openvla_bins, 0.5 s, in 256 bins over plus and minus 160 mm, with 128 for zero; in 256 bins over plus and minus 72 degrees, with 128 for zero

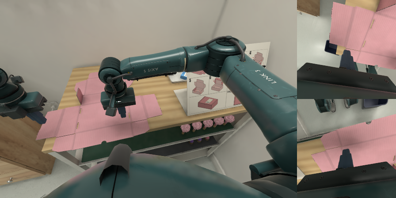R -104 62 484, 0 67 74, -97 17 -15, 0. L -403 80 443, 0 67 74, 97 -17 16, 0. Base. Head -11 47. Camera 1344, 0 -68 -73

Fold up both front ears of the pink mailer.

129 168 164 128 129 128 1 122 192 156 128 128 128 1 128 128 128 128 128
